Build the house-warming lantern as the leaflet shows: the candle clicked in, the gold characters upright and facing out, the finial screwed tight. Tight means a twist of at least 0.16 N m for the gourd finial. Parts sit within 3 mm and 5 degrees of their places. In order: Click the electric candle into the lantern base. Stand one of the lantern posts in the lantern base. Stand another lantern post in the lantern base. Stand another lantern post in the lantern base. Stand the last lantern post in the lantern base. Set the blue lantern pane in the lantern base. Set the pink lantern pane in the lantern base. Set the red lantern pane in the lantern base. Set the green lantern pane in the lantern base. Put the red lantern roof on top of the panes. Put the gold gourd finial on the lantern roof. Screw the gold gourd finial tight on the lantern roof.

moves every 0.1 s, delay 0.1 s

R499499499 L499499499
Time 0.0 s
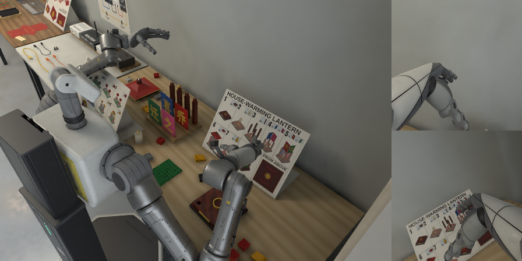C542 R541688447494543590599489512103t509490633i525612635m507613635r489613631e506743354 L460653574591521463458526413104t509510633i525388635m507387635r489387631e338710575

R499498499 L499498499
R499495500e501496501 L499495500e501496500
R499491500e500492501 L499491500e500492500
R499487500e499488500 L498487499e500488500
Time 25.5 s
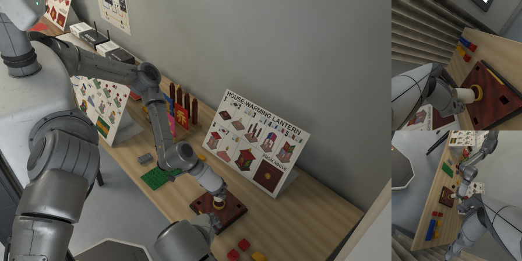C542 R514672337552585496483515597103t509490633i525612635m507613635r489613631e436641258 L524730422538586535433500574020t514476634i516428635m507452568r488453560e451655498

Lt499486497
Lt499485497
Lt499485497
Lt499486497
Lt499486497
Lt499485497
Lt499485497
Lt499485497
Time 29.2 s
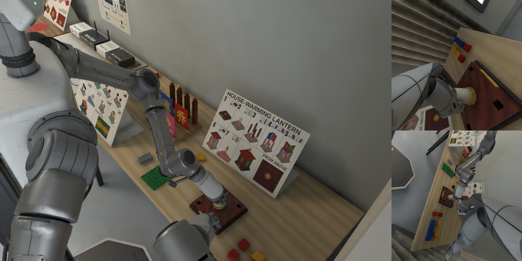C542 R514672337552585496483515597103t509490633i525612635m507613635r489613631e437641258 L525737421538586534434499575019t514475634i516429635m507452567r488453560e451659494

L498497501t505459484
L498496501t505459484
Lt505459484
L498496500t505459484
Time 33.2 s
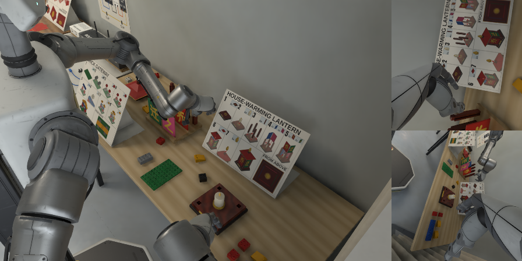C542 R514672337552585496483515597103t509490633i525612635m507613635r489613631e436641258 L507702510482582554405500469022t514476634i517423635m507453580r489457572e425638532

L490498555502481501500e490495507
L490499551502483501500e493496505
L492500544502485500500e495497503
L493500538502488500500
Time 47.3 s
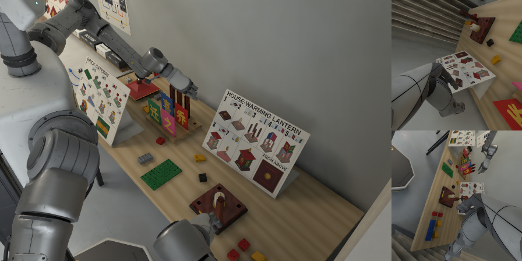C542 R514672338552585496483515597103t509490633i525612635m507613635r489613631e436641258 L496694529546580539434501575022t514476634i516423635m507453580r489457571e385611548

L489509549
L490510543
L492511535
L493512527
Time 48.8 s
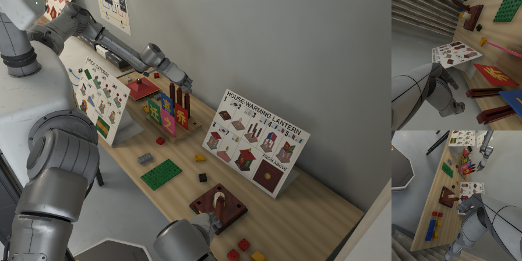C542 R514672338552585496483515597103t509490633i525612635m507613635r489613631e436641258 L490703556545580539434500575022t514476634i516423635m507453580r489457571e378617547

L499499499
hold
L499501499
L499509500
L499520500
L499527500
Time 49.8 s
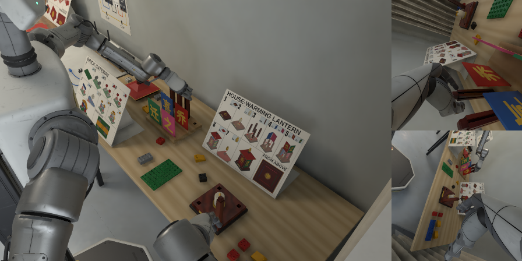C542 R514672338552585496483515597103t509490633i525612635m507613635r489613631e436641258 L490716556546580539434501575019t514474634i516425635m507453580r489457571e380630545

Lt501493499i501507499m499500499r500500499
Lt499504501i499496501m500500501r500500501
Lt500502501i499499501
Lt500499501i499501501m500500501
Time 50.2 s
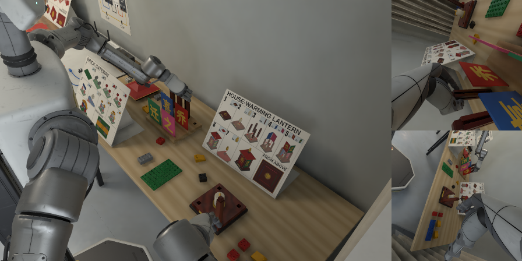C542 R514672338552585496483515597103t509490633i525612635m507613635r489613631e436641258 L490718556546580539434501575015t515471634i517428635m507453580r489457571e379631545

Lt501496500i500505500
Lt501494500i500507500
Lt501495500i501507500
Li501506500
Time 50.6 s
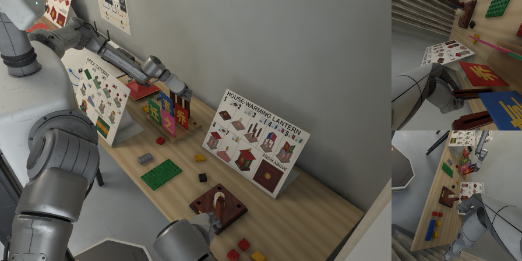C542 R514672338552585496483515597103t509490633i525612635m507613635r489613631e436641258 L490718556546580539434501575008t516467634i517433636m507453580r489457571e379631545

Lt500496499i501506498
Lt501485495i502516494m500500497r500500498
Lt503474490i504524489r500500497
Lt503471488i505526488m500500496r500500497
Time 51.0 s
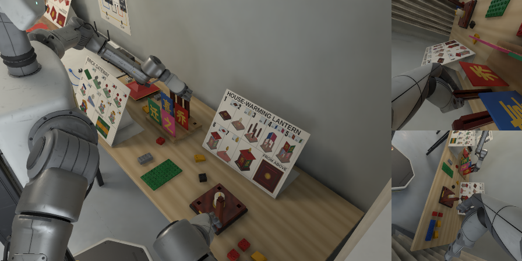C542 R514672338552585496483515597103t509490633i525612635m507613635r489613631e436641258 L490718556546580539434501575005t516466634i517436635m507453578r489456569e379631545

Lt503471489i505527488m500500497r500500497
Lt503472489m500500497r500500497
Lt503473489m500500497r500500497
Lt503472489m500500497r500500497
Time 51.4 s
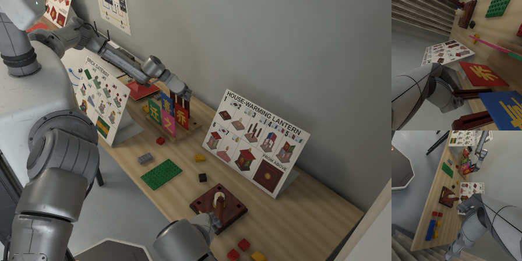C542 R514672338552585496483515597103t509490633i525612635m507613635r489613631e436641258 L490718556546580539434501575005t516465634i518436635m507453575r489456566e379631545

Lt503472489m500500497r500499497
L499497500t503473489m500500497r500499497
L499489500t503472489m500500497r500499497
L500480499t503472489m500500497r500499498
L500471497t503473489m500500497
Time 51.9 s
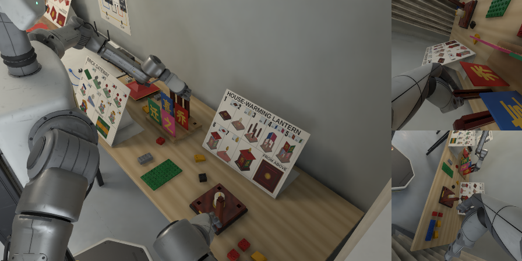C542 R514672338552585496483515597103t509490633i525612635m507613635r489613631e436641258 L490716556546580539434501575005t516465634i518436635m507453571r489455562e379630545

L502466492t503473489m500499498r500498499
L506464480t503473489m500499498
L511466469t503473489
L515471459t503473489
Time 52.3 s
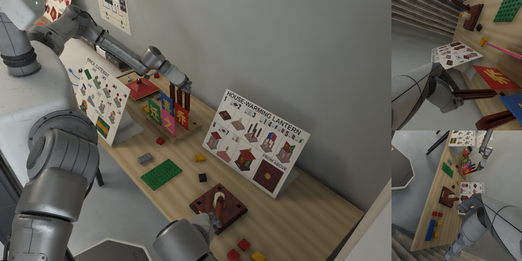C542 R513672338552585496483515597103t509490633i525612635m507613635r489613631e436641258 L491703552546580540434501575005t516465634i518436635m507452568r489453560e379618547

L518476454500501500500t503473489
L519481450t503473489
L519484449t503473489
L518487449t503473489
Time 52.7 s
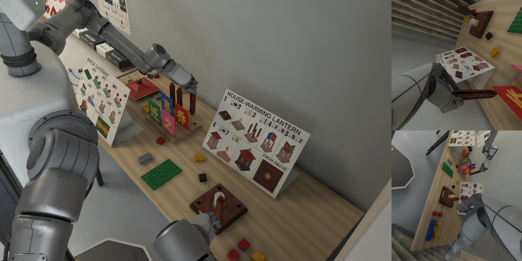C542 R514672338552585496483515597103t509490633i525612635m507613635r489613631e436641258 L500692531546580539434500575005t516465634i518436635m507451567r489453560e389608548

L519489448t504473489e537489496
L519491448t504473489e540491494
L519491447t504473489e541495492
L518493447t504473489e541500490
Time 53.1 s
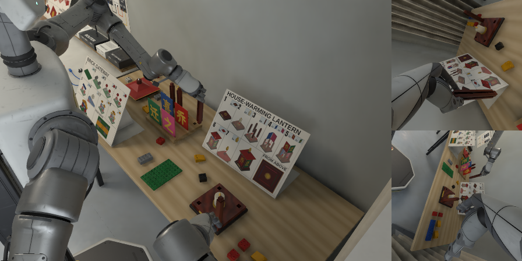C542 R514672338552585496483515597103t509490633i525612635m507613635r489613631e436641258 L508688509546580539434500575005t516465634i518436635m507451567r489453560e405605546

L519494448t504473489e543504487
L519497448500501500500t504473489e542507485
L519497448t504473489e544505482
L518498448t504473489e546506478
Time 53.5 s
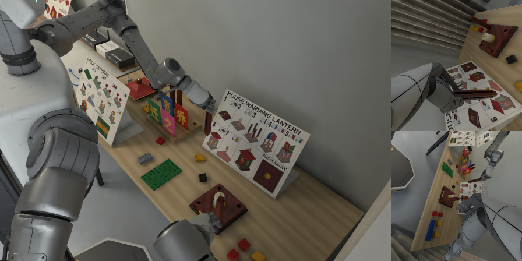C542 R514672337552585496483515597103t509490633i525612635m507613635r489613631e436641258 L517687487546580539435500576005t516465634i518436635m507451567r489453560e423607539

L518499448t504473489e544506476
L519499448t504473489e543507473
L518502448e542510470
L518502448e540512467
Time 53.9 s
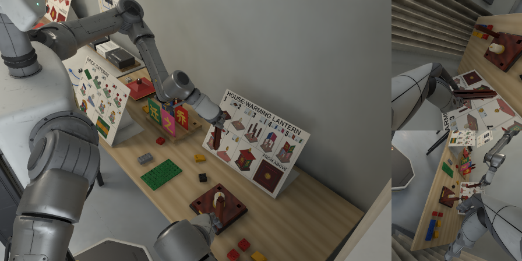C542 R514672337552585496483515597103t509490633i525612635m507613635r489613631e436641258 L525687468546580539435500576005t516465634i518436635m507451567r489453560e437609531

L518504448e539512464
L518506449e536512463
L518508449e533514461
L518510450e530515459
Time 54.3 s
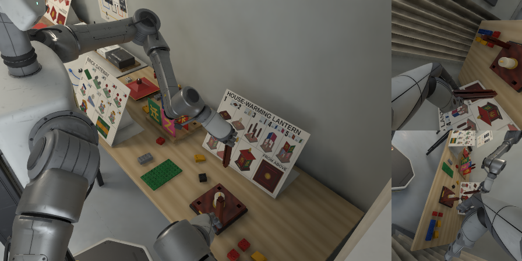C542 R514672337552585496483515597103t509490633i525612635m507613635r489613631e436641258 L534690443546580539435500576005t516465634i518436635m507451567r489453560e458615512

L517513452e526519458
L515517457e521521460
L512520465499501499500e516522464
L507523478e507524476
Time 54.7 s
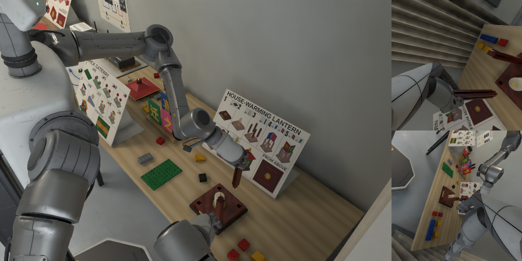C542 R514672337552585496483515597103t509490633i525612635m507613635r489613631e436641258 L541695426545580539435500576005t516465634i518436635m507452567r489453560e466620499

L503525489e501524485
L500521497
L499516500
L498508500
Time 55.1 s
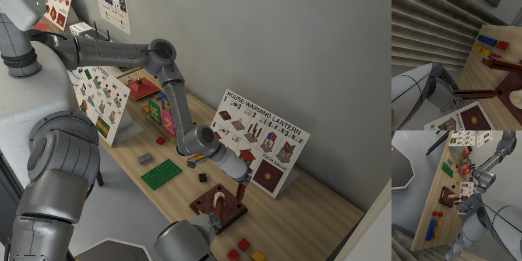C542 R514672337552585496483515597103t509490633i525612635m507613635r489613631e436641258 L544706419546580539435500576005t516465634i518436635m507452567r489453560e467630491

hold
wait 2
L499499501
hold
L499502501500499499500
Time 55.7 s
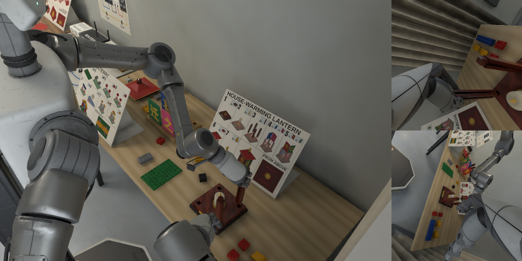C542 R514672337552585496483515597103t509490633i525612635m507613635r489613631e436641258 L544707419546580538436501577005t516465634i518436635m507452567r489453560e467631491

L499507502499496498500
L498508502499496497500
L498504501499498498500
hold
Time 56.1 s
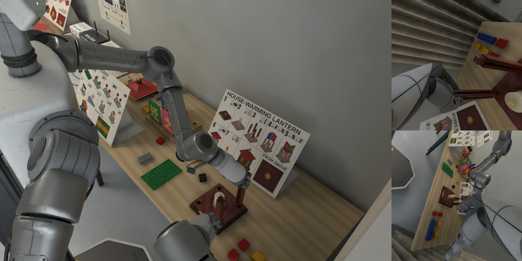C542 R514672337552585496483515597103t509490633i525612635m507613635r489613631e436641258 L544710420547579539433503574005t516465634i518436635m507452567r489453560e465636491

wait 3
L498499501
hold
hold
L498499501
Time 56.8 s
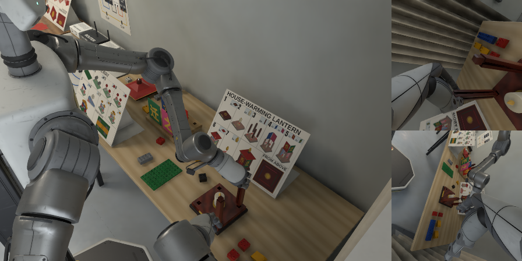C542 R514672337552585496483515597103t509490633i525612635m507613635r489613631e436641258 L543710420547579539433504574005t516465634i518436635m507452567r489453560e465636491

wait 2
L499500500500499500500
L499501499
L499502499
L499502500t506472489
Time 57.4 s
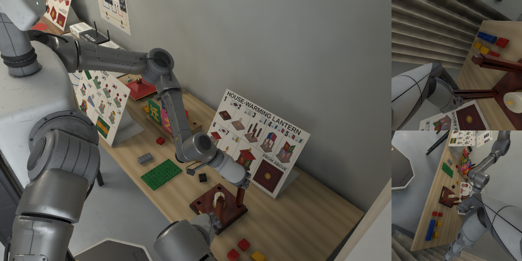C542 R514672337552585496483515597103t509490633i525612635m507613635r489613631e436641258 L543711420546579540432503573005t516465634i518436635m507452567r489453560e465637490

L499503500
L499504500
L498505500
L498506500
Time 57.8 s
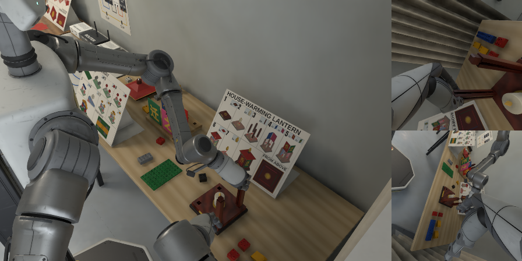C542 R514672337552585496483515597103t509490633i525612635m507613635r489613631e436641258 L544713420546579540432503573005t516465634i518436635m507451567r489453560e464639490

L498506500
L499506500t507472489
L499503501t507472489
Lt507472489
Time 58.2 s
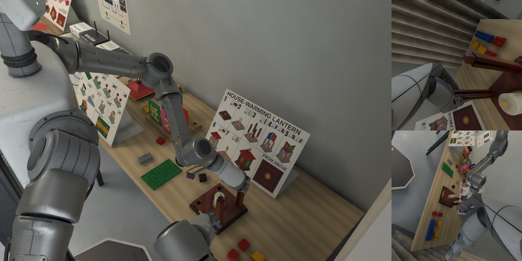C542 R514672337552585496483515597103t509490633i525612635m507613635r489613631e436641258 L544716420547579540432504573005t516465634i518436635m507452567r489453560e464641489

Lt507472489
Lt507472489
Lt506479493i503521492
Lt502493498i501507498
Lt500501500i500499500
hold
Lt500501500
